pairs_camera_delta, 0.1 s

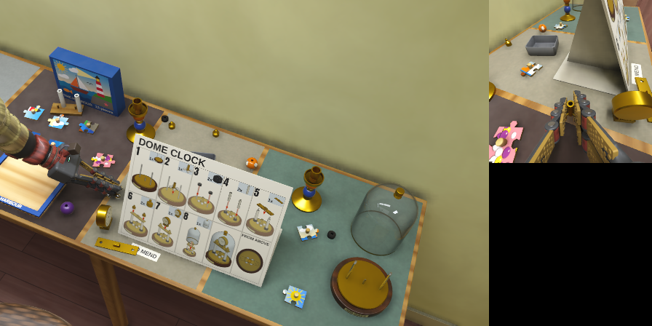R -379 64 1435, 71 42 57, 2 79 -61, 12. Base. Camera 1245, 9 -61 -79

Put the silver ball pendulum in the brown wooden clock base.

position x=+2 y=-3 z=-4 rotation rx=+0.1 ry=+0.2 rz=+0.5 grip=-5
